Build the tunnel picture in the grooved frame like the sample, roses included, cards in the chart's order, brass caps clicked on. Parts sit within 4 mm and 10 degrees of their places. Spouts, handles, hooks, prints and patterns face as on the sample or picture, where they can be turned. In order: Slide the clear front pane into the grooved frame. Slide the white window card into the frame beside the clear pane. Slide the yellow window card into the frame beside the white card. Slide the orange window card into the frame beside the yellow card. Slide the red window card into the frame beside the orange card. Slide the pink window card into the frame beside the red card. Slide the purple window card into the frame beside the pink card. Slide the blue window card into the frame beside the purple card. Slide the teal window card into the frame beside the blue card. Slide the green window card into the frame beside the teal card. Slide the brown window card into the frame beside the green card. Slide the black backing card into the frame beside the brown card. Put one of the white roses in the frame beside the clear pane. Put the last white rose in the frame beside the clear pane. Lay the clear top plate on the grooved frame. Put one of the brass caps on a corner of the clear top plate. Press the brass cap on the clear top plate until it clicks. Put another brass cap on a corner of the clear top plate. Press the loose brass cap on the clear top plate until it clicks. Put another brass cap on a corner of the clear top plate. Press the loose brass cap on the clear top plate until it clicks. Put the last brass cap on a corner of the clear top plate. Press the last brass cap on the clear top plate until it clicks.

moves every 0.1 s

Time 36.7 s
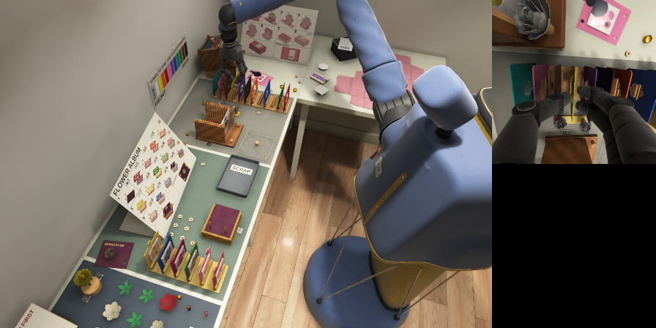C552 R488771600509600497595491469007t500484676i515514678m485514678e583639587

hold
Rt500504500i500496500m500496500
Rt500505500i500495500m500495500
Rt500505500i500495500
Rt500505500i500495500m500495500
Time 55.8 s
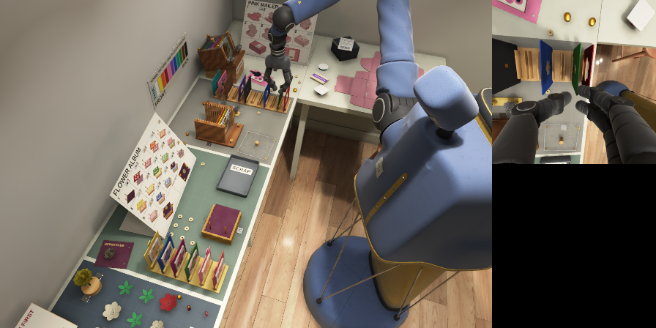C552 R541762574508600497595491469007t500484676i515515678m485514678e634632592

R530501518
R521502511
R512503505
R506502501
hold
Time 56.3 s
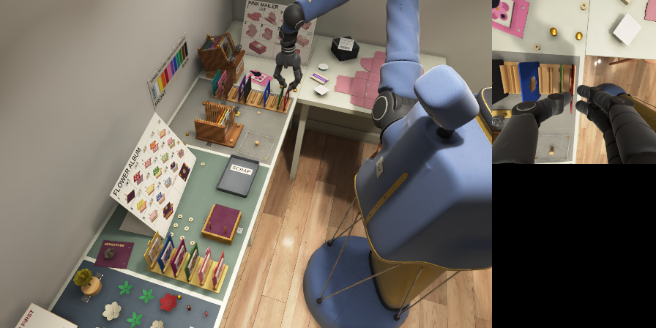C552 R551764580508600497595491469007t500484676i515515678m485514678e643631592

R501499499
hold
hold
hold
R501504500
R501509500
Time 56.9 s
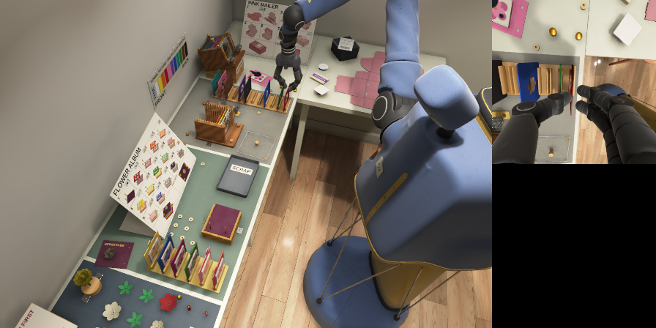C552 R551766580508600497595491469007t500484676i515515678m485514678e643632592

R500513500
R500512500
R501508499
R501504498
hold
